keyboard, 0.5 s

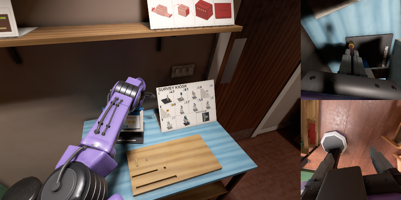R 481 353 -193, 0 100 0, 66 0 -76, 94. L -67 630 696, 3 100 -2, -26 -1 -97, 8. Base. Head 49 37. Camera 745, 0 60 80, 100 0 0

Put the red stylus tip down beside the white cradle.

L> z20
